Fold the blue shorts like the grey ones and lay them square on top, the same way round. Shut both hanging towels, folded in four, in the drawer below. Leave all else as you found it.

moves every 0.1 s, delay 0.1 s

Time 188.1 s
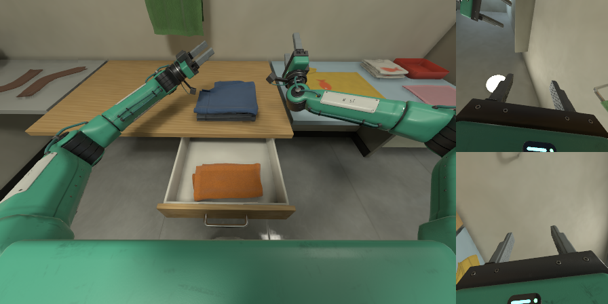C552 R555548411500457590500410457070e629559305 L480550413582453533462500593070e386582315 E500552

R500498499 Le496472505
Le497473504
Le500472506
Le500470504
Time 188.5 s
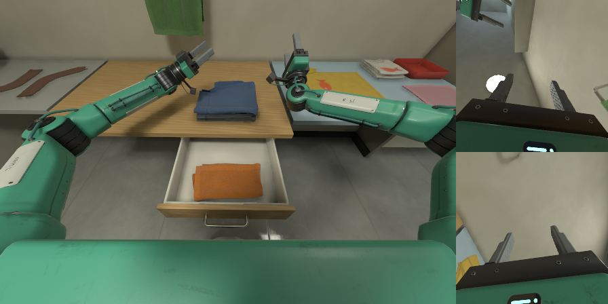C552 R555548411500457590500410457070e629559305 L480551413582453533462500593070e384570316 E500552

Le502470504
Le504470504
Le507469506
Re498499502 Le509472505
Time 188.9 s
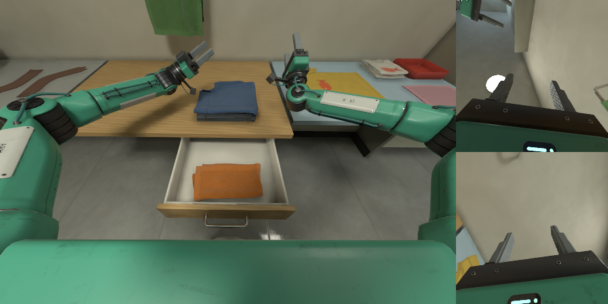C552 R555548411500457590500410457070e629559305 L480551413582453533462500593070e385556318 E500552

L500498499
hold
hold
hold
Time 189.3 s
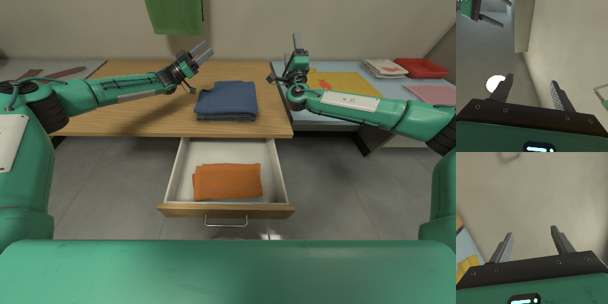C552 R555548411500457590500410457070e629559305 L480550413582453533462500593070e386552318 E500552

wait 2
Re497488504
Re495476504 Le503500502
R499498499500500500500e493472505
Re492475505 L499499498
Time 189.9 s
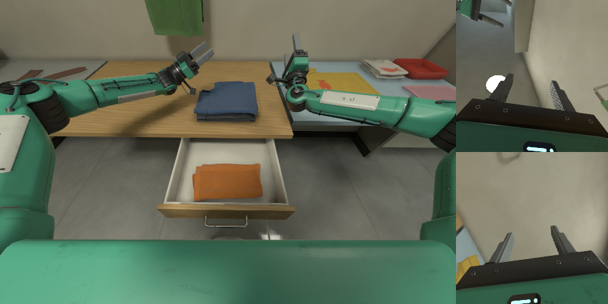C552 R555548411500457590500410457070e627551306 L480551413582453533462500593070e386553318 E500552

R500498499e491476505
Re493484504
hold
hold
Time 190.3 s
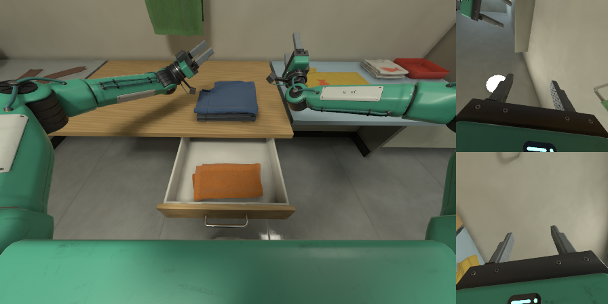C552 R555548411500457590500410457070e626543307 L480550413582453533462500593070e386552318 E500552

hold
B502502500
B506507500
B511513500
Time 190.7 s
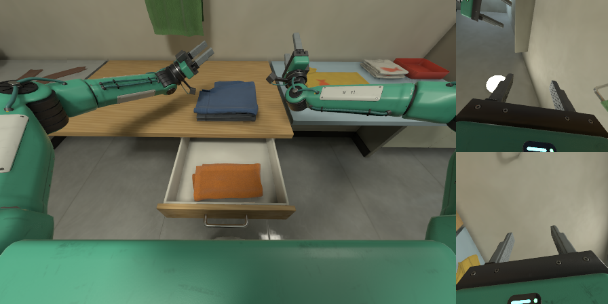C552 R555548411500457590500410457070e625543308 L479550413582453533462500593070e384552319 E500552

B517520500
B522526500
B526531500
B530535500
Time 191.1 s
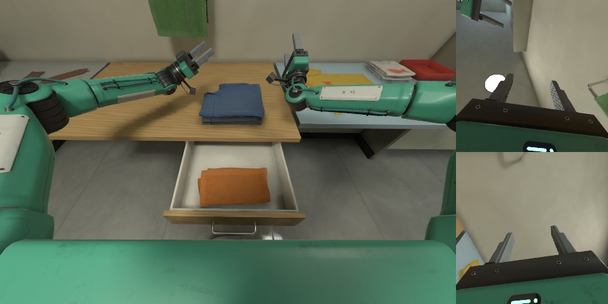C552 R555548411500458591500409458070e623543309 L479551413582453533462500593070e383553320 E500552

B534540500
B538544500
B541547500
B543550500
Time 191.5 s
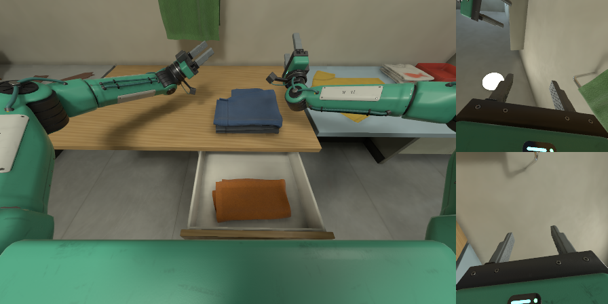C552 R555548411500458591500409458070e623543309 L480550413582453533462500593070e383553321 E500552

B544552500
B545553500
B545553500
B545553500
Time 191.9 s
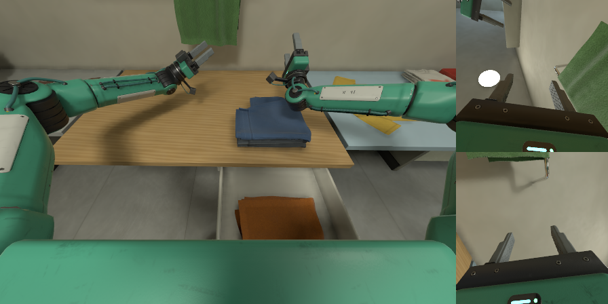C552 R555548411500458591500409458070e623543309 L480551413582453533462500593070e383552321 E500552

B544552501
B542550501
B540547500
L501498498 B537543500
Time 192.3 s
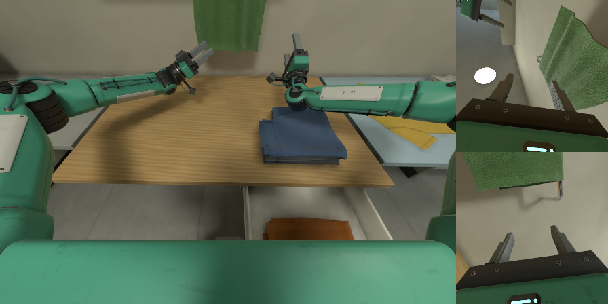C552 R555548411500458591500409458070e624543308 L480551412582453533462500593070e383552320 E500552

B534539500
B530535500
B525530500
B521525500
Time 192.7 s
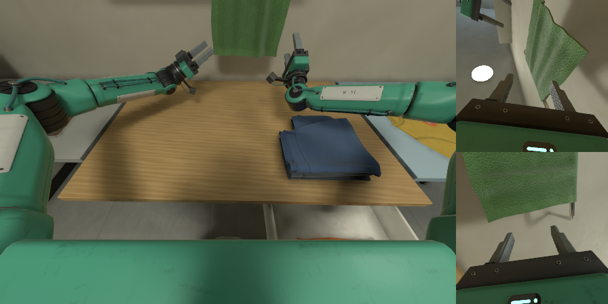C552 R555548411500458591500409458070e625543307 L480551412582453533462500593070e384552319 E500552

B516519500
B511512500
B505506500
hold
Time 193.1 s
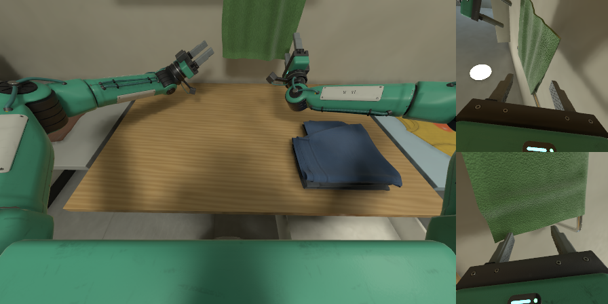C552 R555548411500458591500409458070e626543306 L480551412582453533462500593070e386552318 E500552

hold
hold
hold
hold
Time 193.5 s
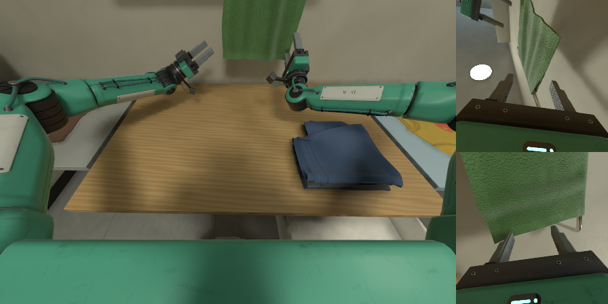C552 R555548411500458591500409458070e626543307 L480550413582453533462500593070e385552318 E500552

hold
hold
E499497
E493480
E485455
